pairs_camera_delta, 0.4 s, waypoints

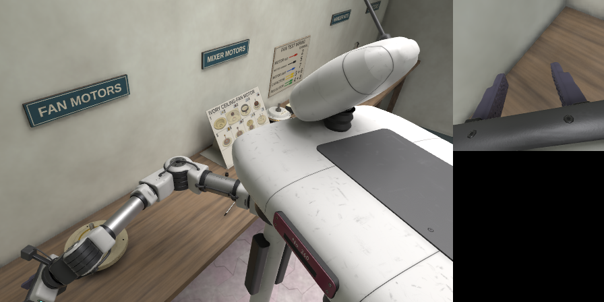R -511 367 757, -80 54 25, -13 -57 81, 58. Base. Camera 919, 5 -82 -57

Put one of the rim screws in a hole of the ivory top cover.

position x=+76 y=-43 z=+84 rotation rx=-0.3 ry=+10.2 rz=+4.2 grip=-36
